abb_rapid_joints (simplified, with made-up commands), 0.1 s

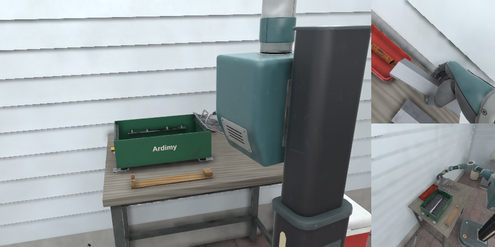R joints 91 48 -109 63 91 -37 20, 718 -326 864, 1 7 -100, 100 0 1, 51, tips 15 12 124, 21 78 125, 4 78 125, -12 78 122, -27 81 109. Torso joints 646. Base. Camera -483 444 1284, 87 -37 -32, -40 -92 -3
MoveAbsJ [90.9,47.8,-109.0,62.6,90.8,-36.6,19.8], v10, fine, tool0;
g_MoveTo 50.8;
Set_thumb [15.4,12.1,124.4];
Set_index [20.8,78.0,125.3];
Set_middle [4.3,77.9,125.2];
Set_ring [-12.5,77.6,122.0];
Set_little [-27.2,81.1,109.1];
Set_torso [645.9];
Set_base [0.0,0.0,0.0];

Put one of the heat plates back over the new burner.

MoveAbsJ [95.2,50.0,-108.4,70.7,93.8,-39.7,13.4], v400, fine, tool0;
g_MoveTo 35.8;
Set_thumb [16.1,32.8,121.2];
Set_index [20.2,67.4,124.3];
Set_middle [4.4,71.7,124.1];
Set_ring [-12.7,74.2,120.8];
Set_little [-27.2,81.7,109.1];
Set_torso [641.6];
Set_base [-0.1,0.1,0.0];
